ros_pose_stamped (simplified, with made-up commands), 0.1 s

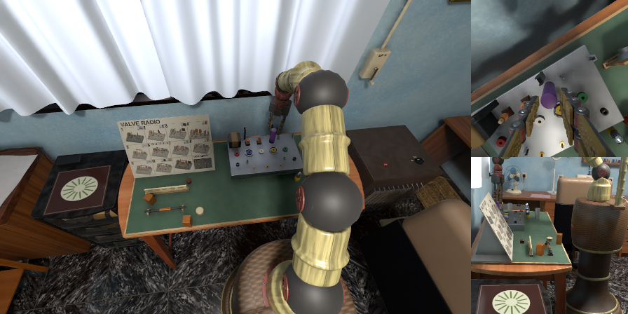R 721 -194 169, 1 1 -100, -58 -82 -1, 37. Base. Camera 51 172 959, 56 -13 -82, -23 -97 0
pose: {position: {x: 0.7208, y: -0.1939, z: 0.1693}, orientation: {x: -0.953, y: 0.302, z: -0.005, w: 0.004}}
gripper: {position: 0.0370}
base: {forward: 0.0000, left: 0.0000, turn_left: 0.000}

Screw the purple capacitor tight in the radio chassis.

pose: {position: {x: 0.7208, y: -0.1938, z: 0.1694}, orientation: {x: -0.953, y: 0.303, z: -0.005, w: 0.004}}
gripper: {position: 0.0000}
base: {forward: 0.0002, left: 0.0000, turn_left: 0.000}
